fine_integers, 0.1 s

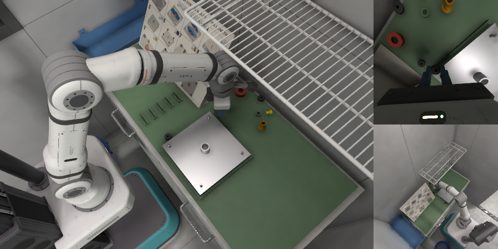R 571 -102 80, 1 0 -100, -63 -78 -1, 22. Base. Camera 261 -434 868, 21 41 -89, 80 -60 -9
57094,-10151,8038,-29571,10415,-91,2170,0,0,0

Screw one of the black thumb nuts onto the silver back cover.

53311,-8510,8247,-30459,7418,-28,0,-4,1,0
